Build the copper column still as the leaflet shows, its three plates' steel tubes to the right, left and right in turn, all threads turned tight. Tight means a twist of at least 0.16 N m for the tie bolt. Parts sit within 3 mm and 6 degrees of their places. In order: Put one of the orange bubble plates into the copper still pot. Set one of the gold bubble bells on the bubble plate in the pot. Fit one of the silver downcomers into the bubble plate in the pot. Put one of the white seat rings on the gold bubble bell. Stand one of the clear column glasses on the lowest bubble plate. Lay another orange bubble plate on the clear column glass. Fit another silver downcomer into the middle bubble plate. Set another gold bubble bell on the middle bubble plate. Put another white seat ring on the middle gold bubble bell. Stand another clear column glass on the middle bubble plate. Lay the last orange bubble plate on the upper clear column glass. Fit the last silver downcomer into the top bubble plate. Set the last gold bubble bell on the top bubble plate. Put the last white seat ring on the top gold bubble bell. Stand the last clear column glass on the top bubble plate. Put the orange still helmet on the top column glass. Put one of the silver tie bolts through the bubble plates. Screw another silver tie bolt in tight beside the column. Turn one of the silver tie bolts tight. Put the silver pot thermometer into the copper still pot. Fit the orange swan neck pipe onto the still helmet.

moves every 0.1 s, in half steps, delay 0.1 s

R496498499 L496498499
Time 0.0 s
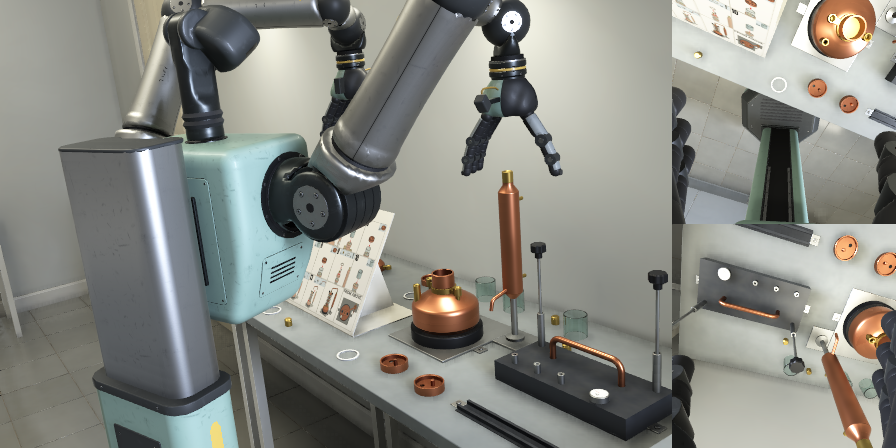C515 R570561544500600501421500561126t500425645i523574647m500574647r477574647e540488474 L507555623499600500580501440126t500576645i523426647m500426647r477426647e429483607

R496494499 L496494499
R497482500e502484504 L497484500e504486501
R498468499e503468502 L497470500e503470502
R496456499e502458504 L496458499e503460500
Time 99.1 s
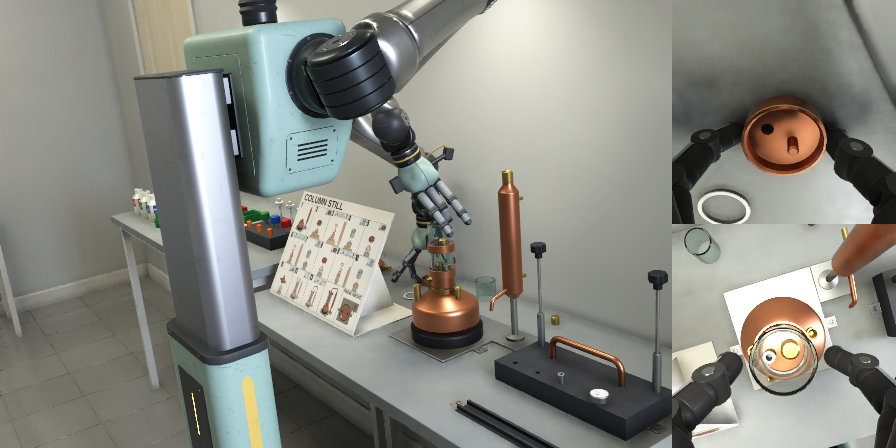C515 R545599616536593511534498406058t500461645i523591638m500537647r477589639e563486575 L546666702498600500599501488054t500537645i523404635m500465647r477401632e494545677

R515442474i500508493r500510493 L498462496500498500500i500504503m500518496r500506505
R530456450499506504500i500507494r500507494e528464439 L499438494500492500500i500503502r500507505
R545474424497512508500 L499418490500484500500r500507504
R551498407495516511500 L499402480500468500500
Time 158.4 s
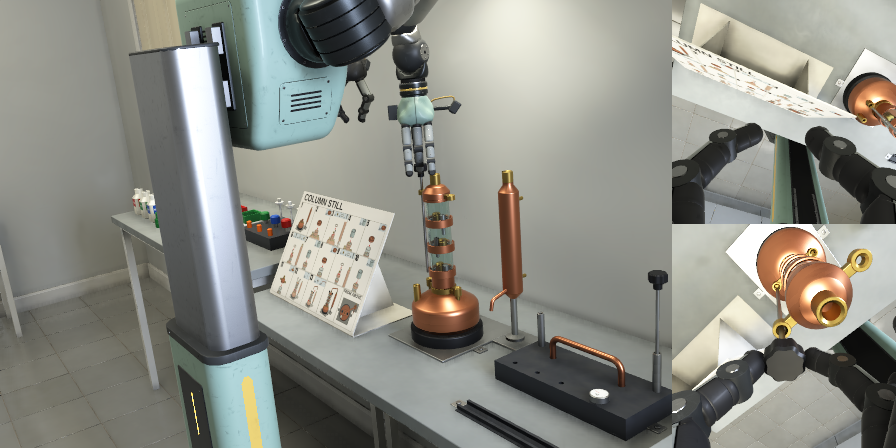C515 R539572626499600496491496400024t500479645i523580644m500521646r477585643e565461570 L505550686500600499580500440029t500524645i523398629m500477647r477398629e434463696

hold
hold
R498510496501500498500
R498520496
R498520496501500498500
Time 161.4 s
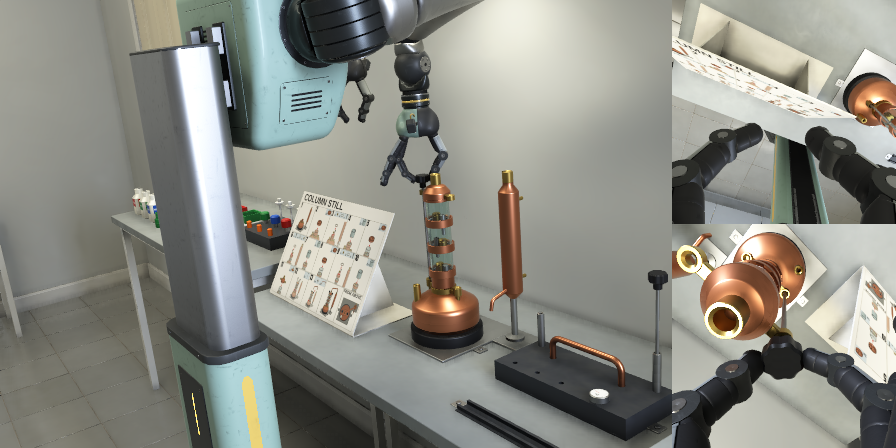C515 R540578627500600497402501518023t500478645i523580644m500519646r477585643e573479569 L505550686500600499580500440029t500524645i523398629m500477647r477398629e434463696

R498498496500500500500
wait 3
R499498497
hold
hold
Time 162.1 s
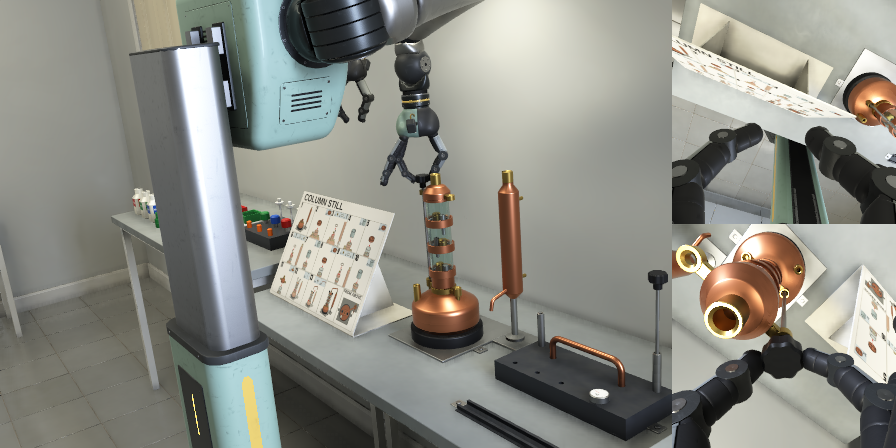C515 R540578627500600497402500518023t500478645i523580644m500519646r477585643e573479569 L505550686500600499580500440029t500524645i523398629m500477647r477398629e434463696

hold
R497500493t500510497i500499500m500488496r500503498
R495500489t500503499m500496499r500501499e492488504
Rt500499500i500501500m500501500r500501500e493482503
R497500491i500501500
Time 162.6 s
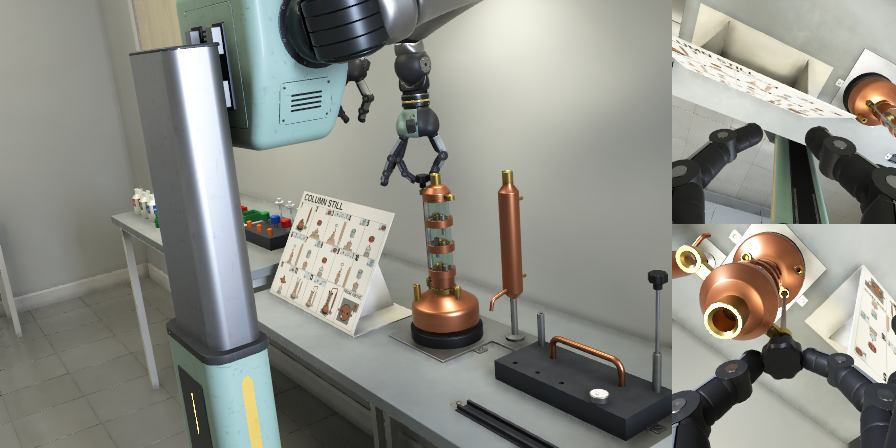C515 R540578627500600497402501518024t500477645i523579645m500519646r477584643e572478569 L505550686500600499580500440029t500524645i523398629m500477647r477398629e434463696

Rm500501500r500502499e494494506
R497498493t500500499m500501500
R498484496t500498500i500504498m500503500r500504498
R499470497t500494499i500510494m500507500r500508495e494478498
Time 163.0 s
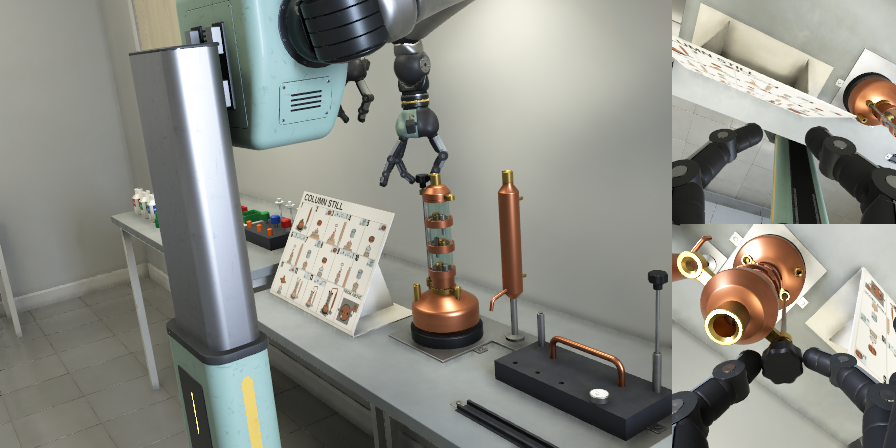C515 R540578626500600496402501518028t500475645i523580644m500521646r477585643e572477569 L505550685500600499580500440029t500524645i523398629m500477647r477398629e434463696

R499462490t500494499i500512492m500506500r500506496e494462491
R498462477t500496500i500512492r500511492e497456483
R501466451t500499500i500513491r500507495e506460468
R506470425500498500500i500510493r500511491
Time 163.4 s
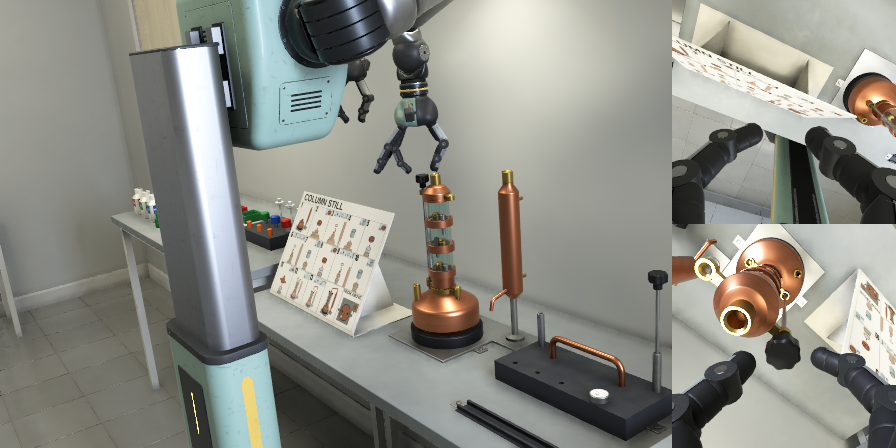C515 R539571624500600497402501518039t500470645i523592637m500527646r477591638e571469566 L505550686500600499580500440029t500524645i523398629m500477647r477398629e434463696

R519478402499494502500i500506495
R533484388499490502500i500503497r500504496
R547492388502486501500i500502498r500503497
R560500391502484501500i500504496r500504497e537496385
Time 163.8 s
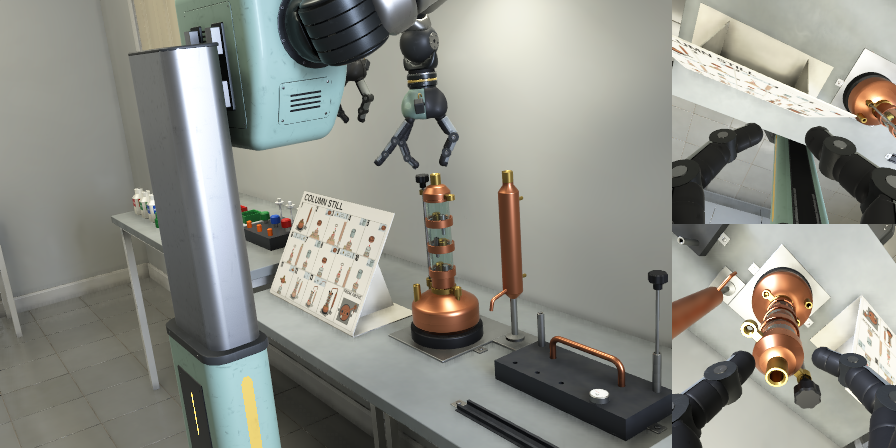C515 R543566604500600497401500514040t500470645i523600632m500528646r477600632e579464550 L505550685500600499580500440029t500524645i523398629m500477647r477398629e434463696

R568508396499480502500i500504496r500504496e531502384
R574512405499480502500e522510386
R582516408501480503500i500503498e515520383
R587518411501480503500e507522383
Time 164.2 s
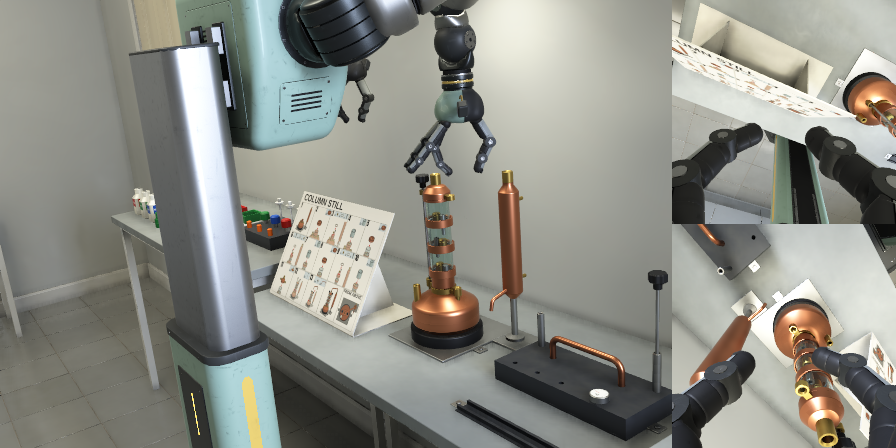C515 R558568582499600497400499500040t500470645i523600632m500528646r477602630e586464523 L505550685500600499580500440029t500524645i523398629m500477647r477398629e434463696

R589520415502480501500
R588524417500480500500
R587526418500480500500
R590528421500480500500
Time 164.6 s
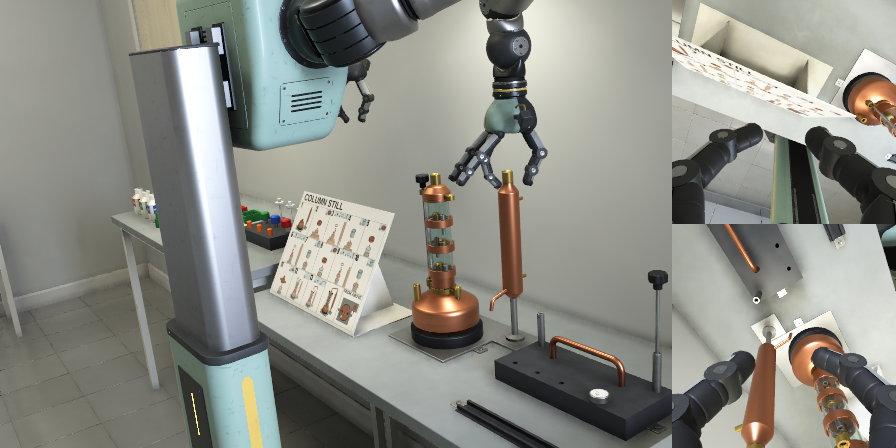C515 R577573564498600498401498485040t500470645i523602629m500528646r477602629e587470498 L505550685500600499580500440029t500524645i523398629m500477647r477398629e434463696

R585530424502480501500
R584534423502480501500
R582538422500484500500
R578542422500488500500e490536465
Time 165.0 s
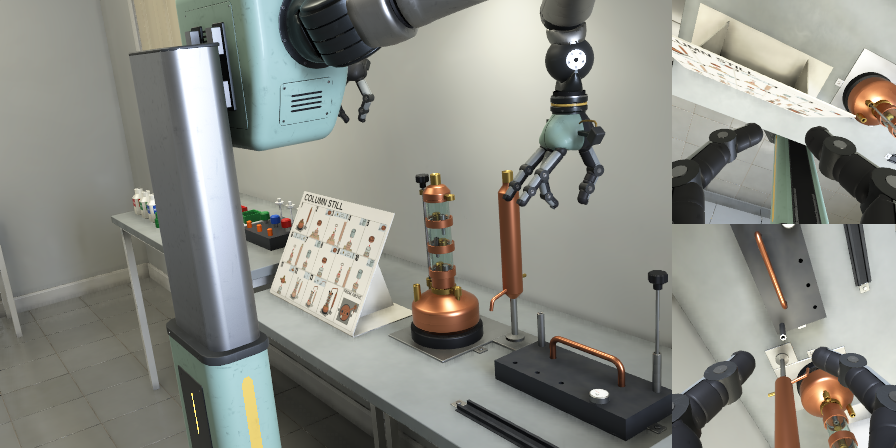C515 R597580546497600499405496470040t500470645i523603629m500528646r477602629e583478482 L505550685500600499580500440029t500524645i523398629m500477647r477398629e434463696

R573548421e490538467
R565550423e494540480
R552546431499498497500e495540482
R539542444e495532485
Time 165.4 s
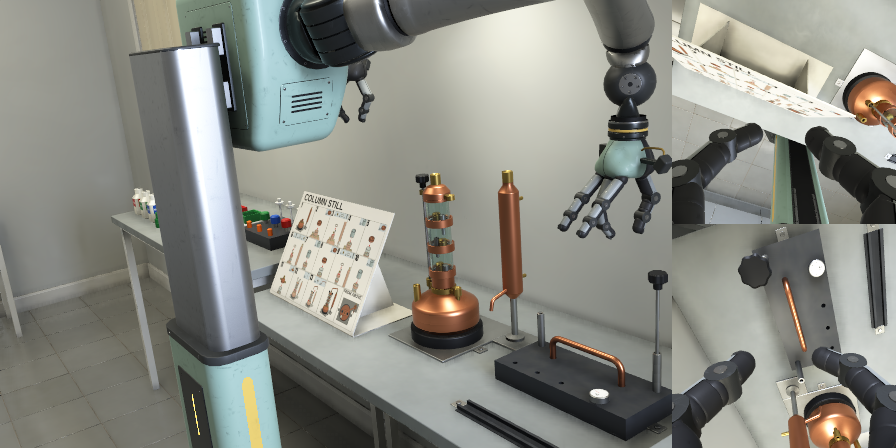C515 R614591528496600499406496465040t500470645i523603629m500528646r477602629e581486474 L505550685500600499580500440029t500524645i523398629m500477647r477398629e434463696

R524532460e497522493
R514518475e500516500
R505508489
hold
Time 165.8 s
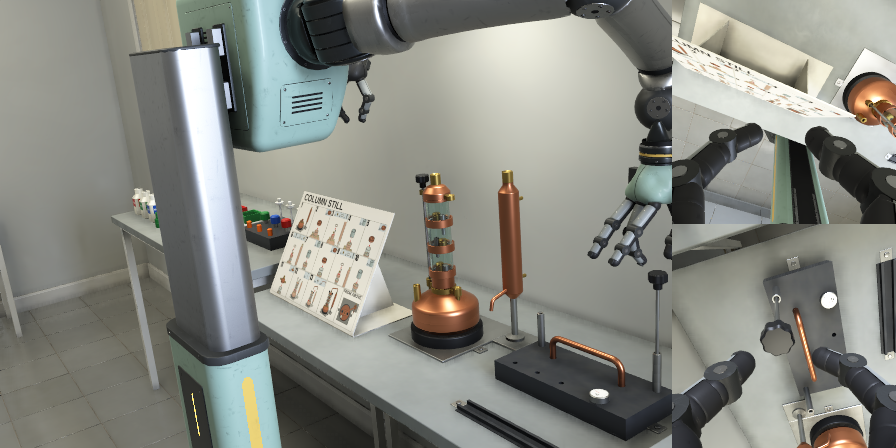C515 R621598519497600498407496464040t500470645i523603629m500528646r477602629e579492471 L505550685500600499580500440029t500524645i523398629m500477647r477398629e434463696

hold
hold
hold
hold
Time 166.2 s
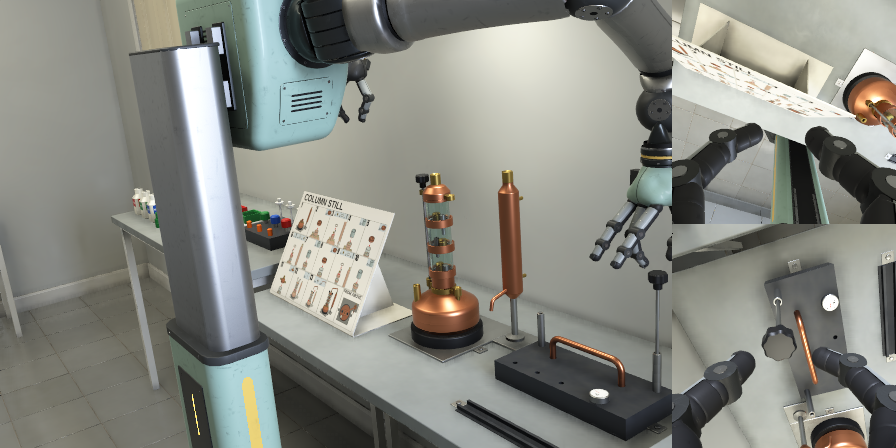C515 R621599518497600498407497464040t500470645i523603629m500528646r477602629e579492471 L505550685500600499580500440029t500524645i523398629m500477647r477398629e434463696

R496498499
R494498501
hold
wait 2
R500508500
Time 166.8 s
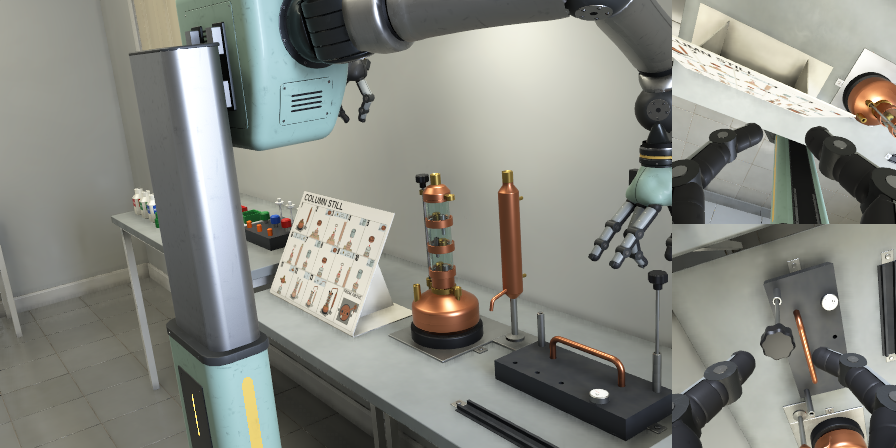C515 R621599519497600498407497464040t500470645i523603629m500528646r477602629e579492471 L505550685500600499580500440029t500524645i523398629m500477647r477398629e434463696

R502520501
R502528501
R501530503502500501500e510522511
R497524501e506522506
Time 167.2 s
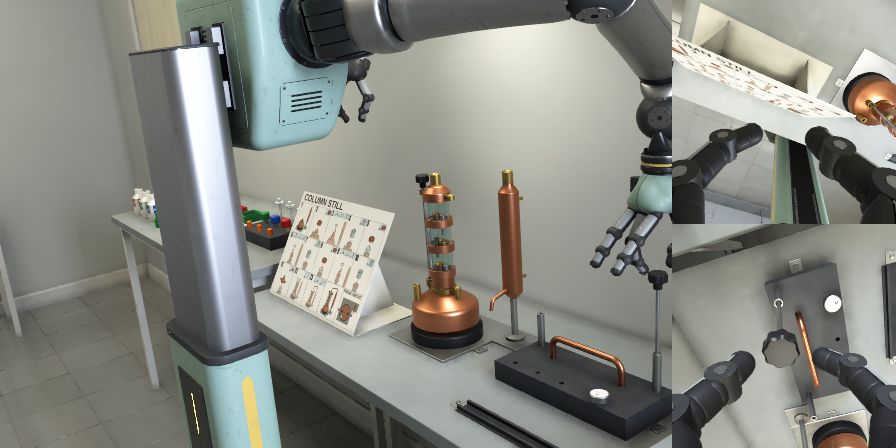C515 R621603519497600498407497465040t500470645i523603629m500528646r477602629e580493473 L505550685500600499580500440029t500524645i523398629m500477647r477398629e434463696

R497514498
R498506499
hold
hold
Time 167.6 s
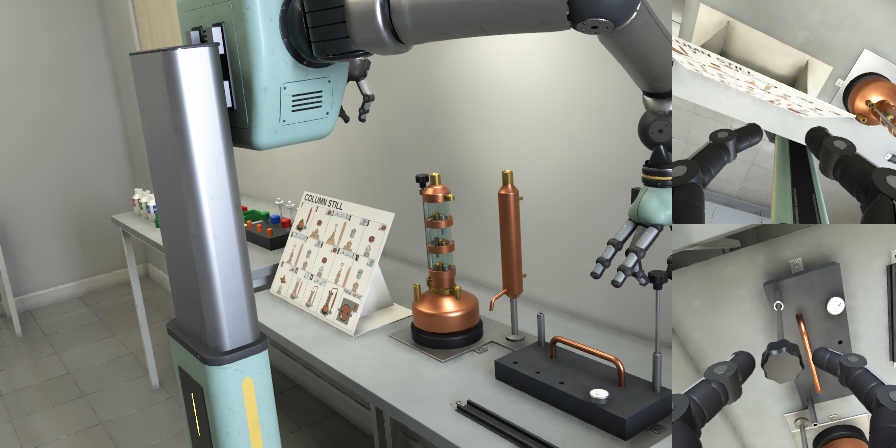C515 R621607519496600499407496465040t500470645i523603629m500528646r477602629e581496473 L505550685500600499580500440029t500524645i523398629m500477647r477398629e434463696

hold
Rt500503500m500498500 L503504485500496500500t500504500m500496500
Rt500505500m500496500 L510510471500492500500
L516516458499478502500
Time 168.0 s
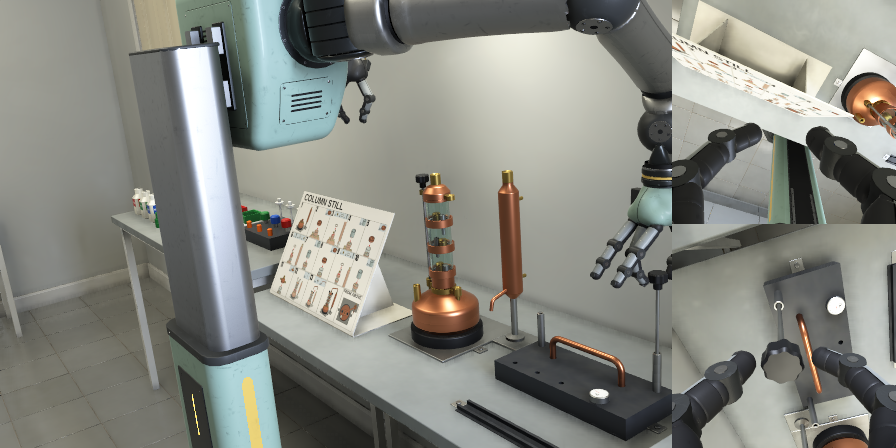C515 R621607519496600499407496465038t500471645i523603629m500527646r477602629e581496473 L506551683500600499581500442033t500526645i523398629m500476647r477398629e435463696

Rt500505500m500496500 L520518448498462503500
Rt500505500m500496500 L520520444496450502500
Rt500505500 L521518447494440501500
Rt500505500m500496500 L520518448492434502500e537502498
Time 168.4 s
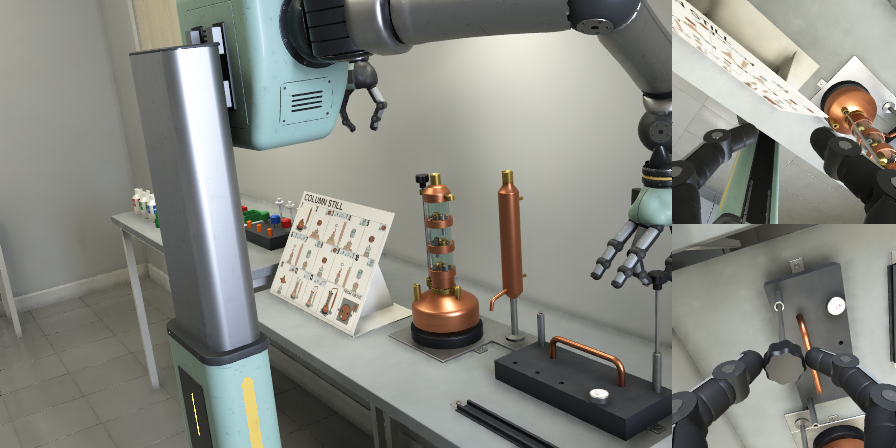C515 R621607519496600499407496465028t500477645i523603629m500522646r477602629e581496473 L511555672499600498595501469037t500528645i523398629m500473647r477398629e443463696

Rt500501500m500497500 L518518450492434502500
Rt500505498i500496503m500491497r500498502 L517518449493432500500
Rt500509497i500494505m500485495r500495504 L517516449493432500500
Rt500510496i500494505m500484494r500494505 L518516450494432498500
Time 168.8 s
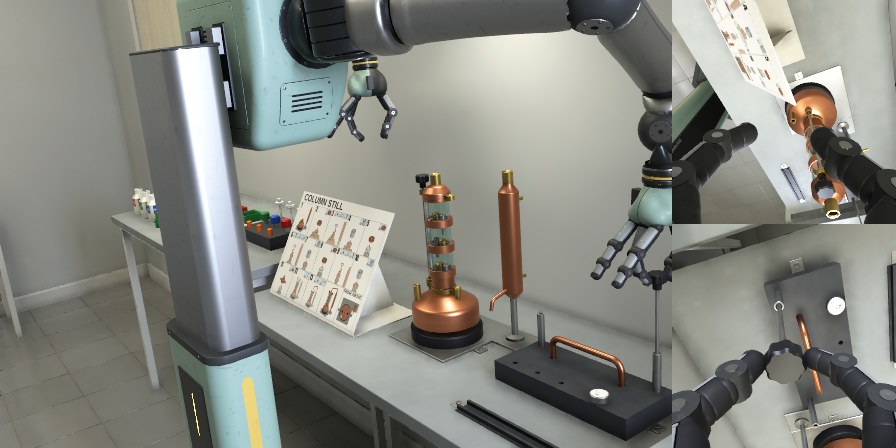C515 R621607519496600499407496465025t500478645i523600631m500521646r477602630e581496473 L516559661501600492598501519037t500528645i523398629m500473647r477398629e450464696

R497494501t500511497i500494505m500484495r500494505 L520516448492432497500e527510499
R497482501i500494505r500494505 L518516450492434497500e527508499
R497466501i500493505r500493505 L517516449493434496500e530512498
R497454501i500493504r500493504 L516516446493432496500e532514499
